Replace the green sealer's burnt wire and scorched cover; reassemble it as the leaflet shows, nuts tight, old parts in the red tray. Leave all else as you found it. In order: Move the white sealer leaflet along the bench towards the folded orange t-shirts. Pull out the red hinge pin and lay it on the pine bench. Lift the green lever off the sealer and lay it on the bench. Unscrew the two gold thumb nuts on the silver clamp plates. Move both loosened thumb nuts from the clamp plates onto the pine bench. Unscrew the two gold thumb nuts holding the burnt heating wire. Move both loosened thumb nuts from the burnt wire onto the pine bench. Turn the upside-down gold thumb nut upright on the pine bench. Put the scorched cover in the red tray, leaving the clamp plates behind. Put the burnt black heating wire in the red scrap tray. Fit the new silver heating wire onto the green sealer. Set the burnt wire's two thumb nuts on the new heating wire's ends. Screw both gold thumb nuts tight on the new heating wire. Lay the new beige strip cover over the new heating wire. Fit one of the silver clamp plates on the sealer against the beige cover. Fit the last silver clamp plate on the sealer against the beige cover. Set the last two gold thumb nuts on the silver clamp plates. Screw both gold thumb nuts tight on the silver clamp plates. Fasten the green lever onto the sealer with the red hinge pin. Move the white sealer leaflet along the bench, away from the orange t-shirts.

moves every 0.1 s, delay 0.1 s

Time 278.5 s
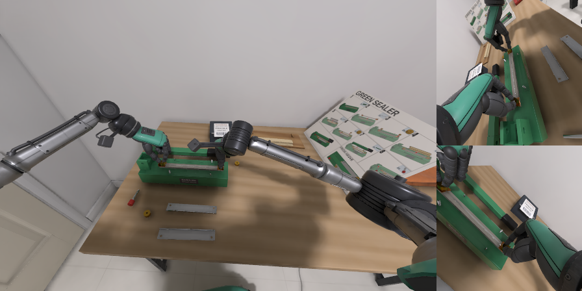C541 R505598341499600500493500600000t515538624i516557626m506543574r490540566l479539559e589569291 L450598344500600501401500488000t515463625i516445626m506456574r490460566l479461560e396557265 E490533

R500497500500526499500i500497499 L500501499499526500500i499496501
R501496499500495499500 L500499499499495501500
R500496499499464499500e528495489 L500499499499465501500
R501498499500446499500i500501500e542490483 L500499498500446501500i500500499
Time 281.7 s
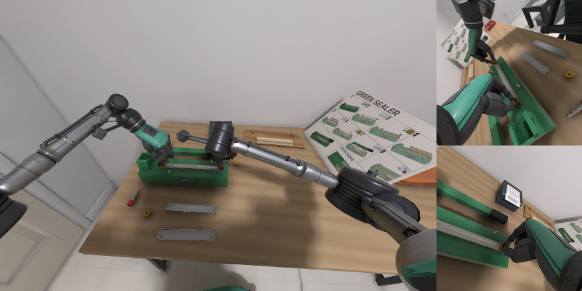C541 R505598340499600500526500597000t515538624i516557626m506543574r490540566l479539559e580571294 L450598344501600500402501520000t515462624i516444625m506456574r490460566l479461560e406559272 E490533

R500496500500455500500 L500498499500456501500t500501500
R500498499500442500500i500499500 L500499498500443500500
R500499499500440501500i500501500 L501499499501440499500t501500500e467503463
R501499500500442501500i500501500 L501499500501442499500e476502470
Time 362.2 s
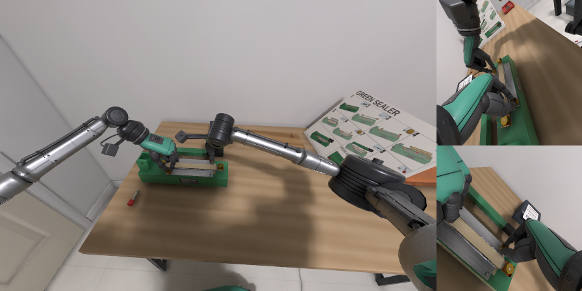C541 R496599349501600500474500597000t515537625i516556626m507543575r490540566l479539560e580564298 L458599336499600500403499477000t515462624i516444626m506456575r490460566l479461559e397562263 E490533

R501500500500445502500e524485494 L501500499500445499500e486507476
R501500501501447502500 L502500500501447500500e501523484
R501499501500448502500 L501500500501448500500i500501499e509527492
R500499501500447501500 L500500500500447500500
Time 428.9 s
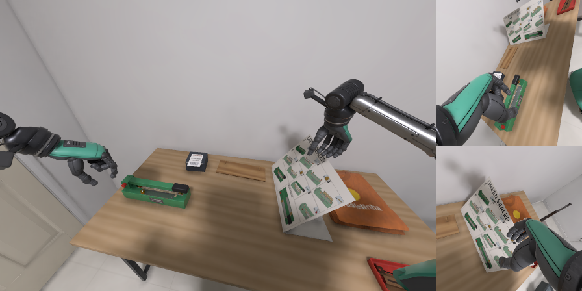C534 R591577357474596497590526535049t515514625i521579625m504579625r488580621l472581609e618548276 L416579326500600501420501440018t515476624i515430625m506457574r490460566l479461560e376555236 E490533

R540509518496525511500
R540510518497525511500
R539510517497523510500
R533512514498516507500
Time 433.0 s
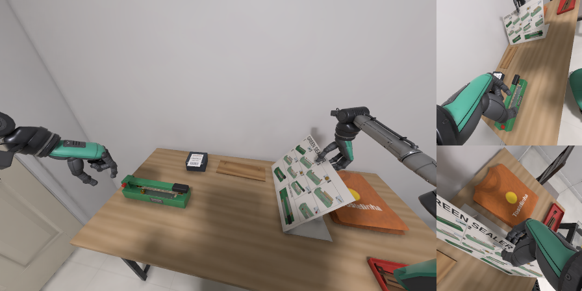C534 R614602371452587509586549485019t516530624i521563625m504565625r488564622l473565609e609555285 L416579326500600501420501440018t515476624i515430625m506457574r490460566l479461560e376555236 E490533

Ri500495500m500496500r500495500l500495500
Rt500503500i500495500m500496500r500495500l500495500
Rt500505500i500495500m500496500r500495500l500495500
Rt500505500i500494500m500496500r500495500l500495500
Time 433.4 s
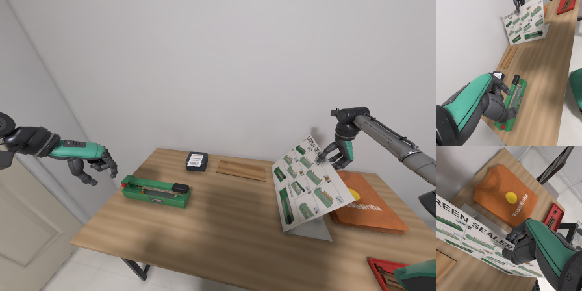C534 R614602371452587509586549485009t515534624i521557626m504560625r488557622l472558609e609555285 L416579326500600501420501440018t515476624i515430625m506457574r490460566l479461560e376555236 E490533

Rt500504500i500494500m500495500r500495500l500495500
Rt500500499m500495500r500496500
Rm500495500
Rm500495500r500499500
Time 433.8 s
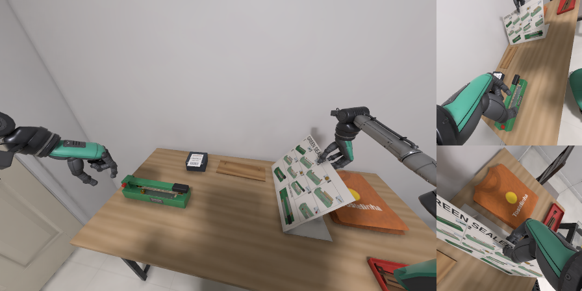C534 R614602371452587509586548485002t515536624i521552626m504555625r488553622l472553609e609555285 L416579326500600501420501440018t515476624i515430625m506457574r490460566l479461560e376555236 E490533

Rt501510497i500493497m500499499r500498499l500496500
Rt503525491i499485494m501497497r500497499
Rt505537481i498479490m501493495r501495498
Rt506539478i497477488m501492495r501494497l502497499
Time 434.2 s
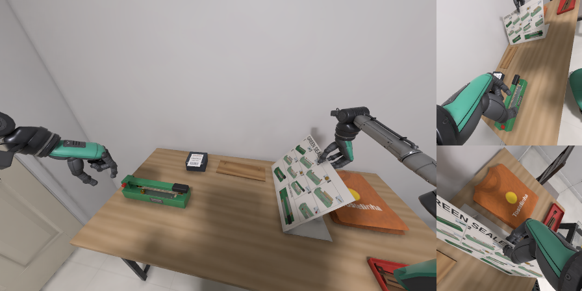C534 R614602371452587509586549485000t515538624i522551626m504552624r487552622l472551610e609555285 L416579326500600501420501440018t515476624i515430625m506457574r490460566l479461560e376555236 E490533

R497497500t505538479i497476488l502496498
R493494501
R489490502
R488488502i497475487m500493496
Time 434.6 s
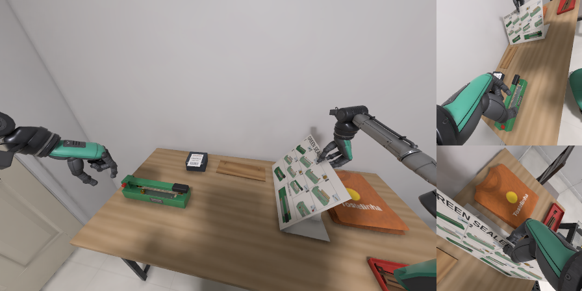C534 R611600371452587509586548485000t515540624i521551626m505552623r487551621l472549609e609555285 L416579326500600501420501440018t515476624i515430625m506457574r490460566l479461560e376555236 E490533

R488485501
R489482499499500500500
R490476496
R491470494m500493497l501500500
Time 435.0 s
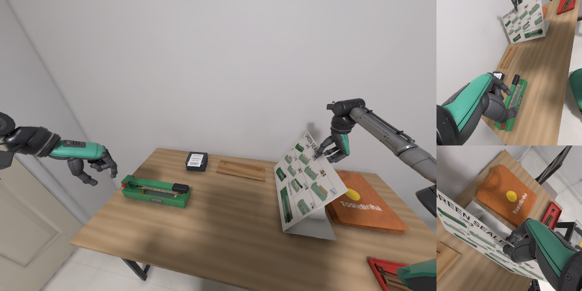C534 R607594371453588509586548485000t516539624i521552626m505551623r488550621l473548608e609554286 L416579326500600501420501440018t515476624i515430625m506457574r490460566l479461560e376555236 E490533

R493469493
R493473495
R495482496
R498491498
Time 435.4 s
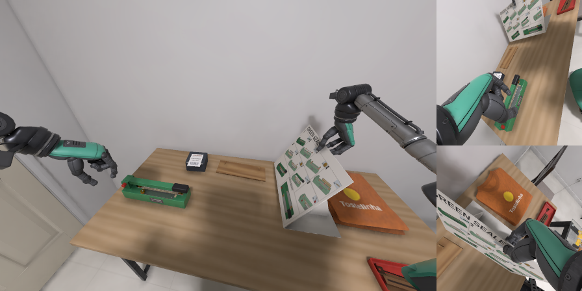C534 R604583369453588509586548485000t516539624i521551626m505551624r488550621l474548609e609551287 L416579326500600501420501440018t515476624i515430625m506457574r490460566l479461560e376555236 E490533

R500496499
hold
hold
hold
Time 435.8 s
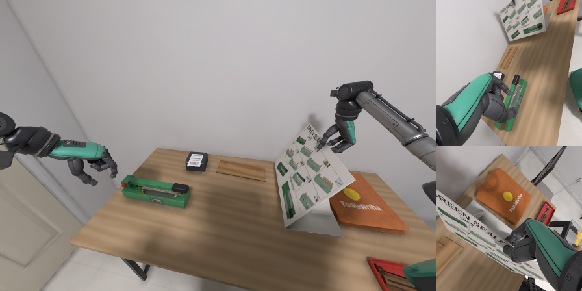C534 R604582369453588509586548484000t516539624i521551626m505551624r488550621l474548609e609551287 L416579326500600501420501440018t515476624i515430625m506457574r490460566l479461560e376555236 E490533

hold
hold
R493500499501493501500
R486501498501485501500
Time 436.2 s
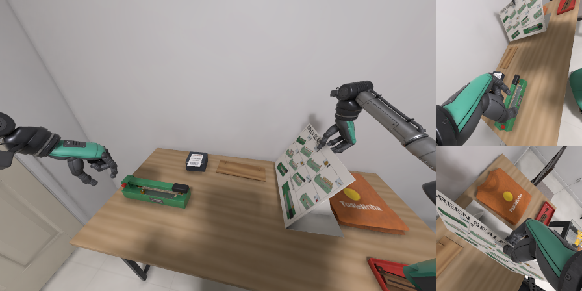C534 R604582369453588508586548485000t516539624i521551626m505551624r488550621l474548609e609551287 L416579326500600501420501440018t515476624i515430625m506457574r490460566l479461560e376555236 E490533

R483501496502481500500i497473486m500494497r501497499l499500500
R483500496502481500500
R483500496502481501500
R482500497501481501500e503498496
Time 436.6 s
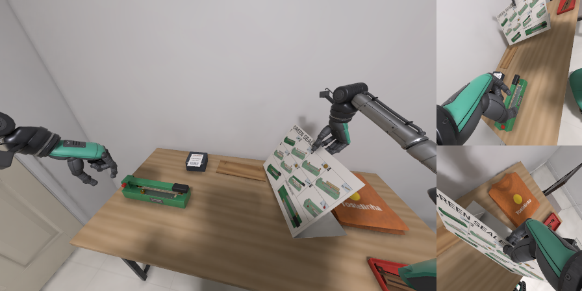C534 R597583367452588498587548510000t516539624i521551626m505551624r488550621l473548609e611552285 L416579326500600501420501440018t515476624i515430625m506457574r490460566l479461560e376555236 E490533

R482501497501481501500
R482501498501481501500
R481501498502481501500
R480501498502481501500
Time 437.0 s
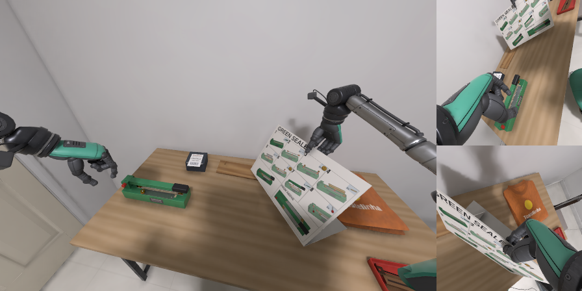C534 R589584366454587486581548534000t516539624i521552626m505551624r488550621l473548609e611552284 L416579326500600501420501440018t515476624i515430625m506457574r490460566l479461560e376555236 E490533

R480501499501481500500
R480501500501481500500
R480501501501482501500
R480501501500481501500
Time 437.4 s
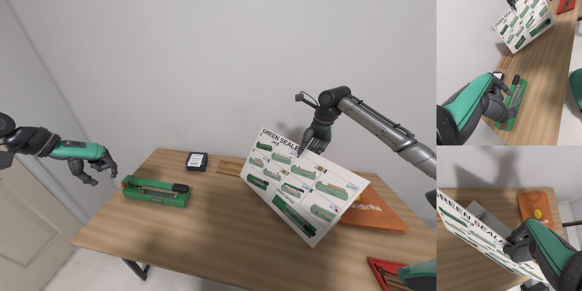C534 R581585365459588475568547556000t516539624i521552626m505551624r488550621l473548609e610553285 L416579326500600501420501440018t515476624i515430625m506457574r490460566l479461560e376555236 E490533

R480501502500481500500m500495498
R480501502500481500500
R479502502500481500500
R478502502500481501500
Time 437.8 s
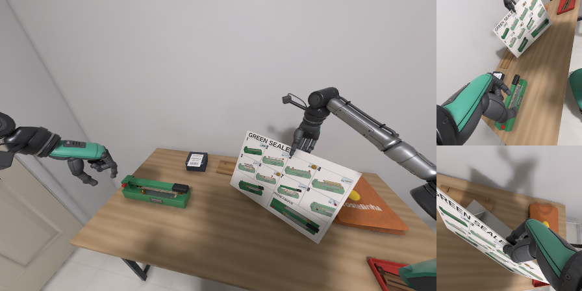C534 R572586366469588464548548574000t516539624i521552626m505551624r488550621l473548609e606555289 L416579326500600501420501440018t515476624i515430625m506457574r490460566l479461560e376555236 E490533

R478502502500481501500
R478502502500481500500
R478502502500482500500
R478502502500482500500
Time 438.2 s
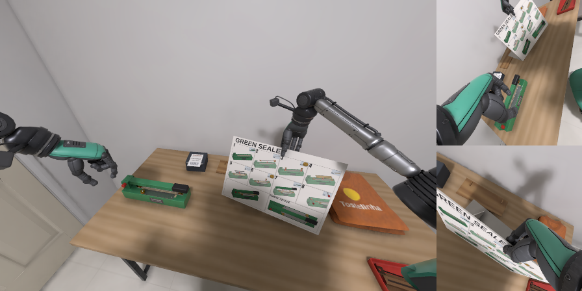C534 R564587366479588457529548583000t516539624i521552626m505551624r488550621l473548609e603556291 L416579326500600501420501440018t515476624i515430625m506457574r490460566l479461560e376555236 E490533

R481506502500485500500
R486511501500488500500
R492515500500493501500
R498516500
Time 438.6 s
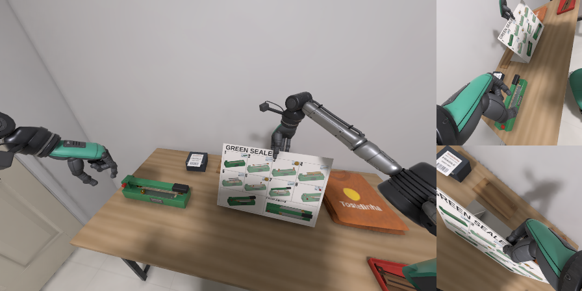C534 R558591367488588454511548587000t516539624i521552626m505551624r488550621l473548609e599557295 L416579326500600501420501440018t515476624i515430625m506457574r490460566l479461560e376555236 E490533

R500515500
R501514501
R501510505
R502508510499500500500
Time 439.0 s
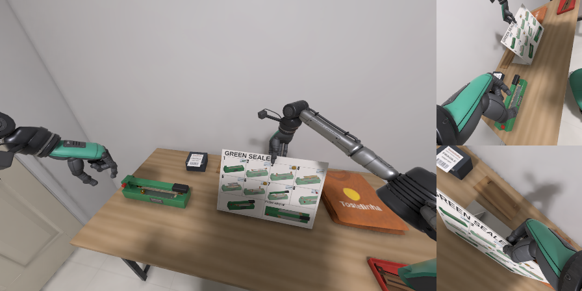C534 R557597368488588454510548587000t516539624i521552626m505551624r488550621l473548609e599560294 L416579326500600501420501440018t515476624i515430625m506457574r490460566l479461560e376555236 E490533

R502506513498500500500
R503506513498500500500
R502506512498500500500
R502506510
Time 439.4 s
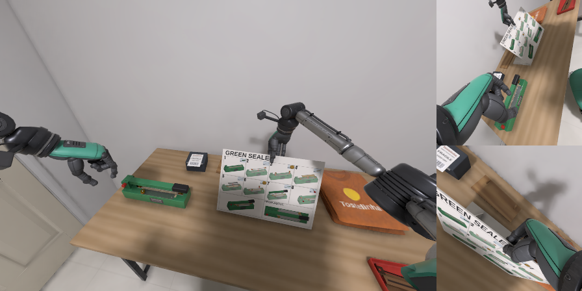C534 R559600373488586451510550586000t516540624i521552626m505551624r488550621l473548609e595560297 L416579326500600501420501440018t515476624i515430625m506457574r490460566l479461560e376555235 E490533

R501503506
hold
hold
hold
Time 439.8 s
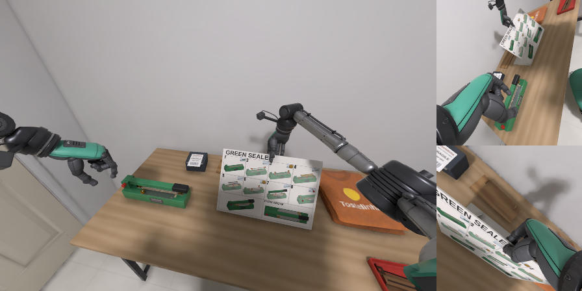C534 R559602375488586451510551586000t516540624i521552626m505551624r488550621l473549609e592559299 L416579326500600501420501440018t515476624i515430625m506457574r490460566l479461560e376555236 E490533

R500500499t501520492i499485494m500498499r500498499
Rt499500500i500499500m500499500r500499500
Rt500499500i499501500m500501500r500501500l500501500
Rt499499499i498502500m500502500r500502500l500502500
Rt500499499i499503500m500503500r500503500l500503500
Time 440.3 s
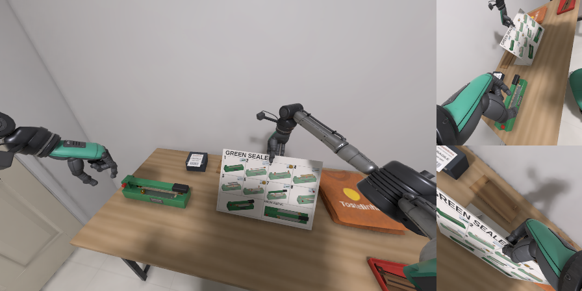C534 R559602375488586451510550586000t516537624i522552626m505552625r488550621l473549609e592560299 L416579326500600501420501440018t515476624i515430625m506457574r490460566l479461560e376555236 E490533

Rt500499499i500506501m500503500r500504500l500504500
Rt500493500i500515499m500509500r500510500l499513501
Rt499487500i500522497m500514500r500516500l499517501
Rt499483501i500521497m500518501r500519500l499518501
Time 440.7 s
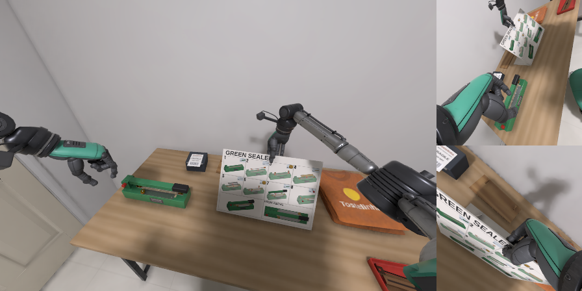C534 R559602375488586451510551586006t516534624i521556627m505556624r488555621l473554609e592560299 L416579326500600501420501440018t515476624i515430625m506457574r490460566l479461560e376555236 E490533

Rt499483500i500517499m499519501l500519500
Rt500490500i500509501m499512500r500513500l500514500
Rt500495500i500503501m499506500l501509499
hold
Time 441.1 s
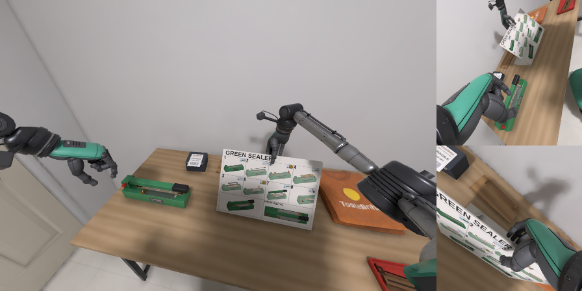C534 R559602375488586451510551586047t515516624i521579625m504578625r488575621l472578610e592560299 L416579326500600501420501440018t515476624i515430625m506457574r490460566l479461560e376555236 E490533

hold
R501494502
R502484505e497489507
R502475508
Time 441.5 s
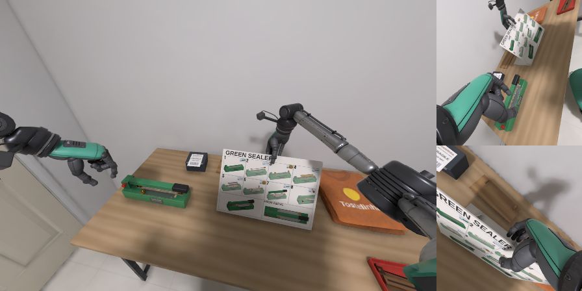C534 R559600375488586451510551586050t515514624i521579625m504579625r488580621l473581609e591558300 L416579326500600501420501440018t515476624i515430625m506457574r490460566l479461560e376555236 E490533

R502470510
R500468505502500500500
R498464494506500498500
R496465481511499497500
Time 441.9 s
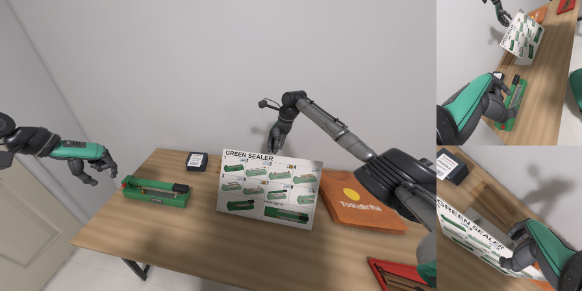C534 R559590378488587451510550586050t515514624i521579625m504579625r488580621l473582609e590553302 L416579326500600501420501440018t515476624i515430625m506457574r490460566l479461560e376555236 E490533

R492468469515499497500
R487476459517499497500
R482486453517499496500
R478494450516499496500
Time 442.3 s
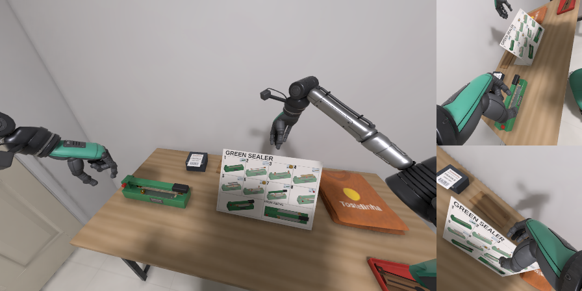C534 R556577368492595470511530595050t515514624i521579625m504579625r488580621l473582609e602553293 L416579326500600501420501440018t515476624i515430625m506457574r490460566l479461560e376555236 E490533

R477497450516499496500e528492470
R479498454514498497500e522490475
R484499463511499498500e513494483
R490499476507499499500
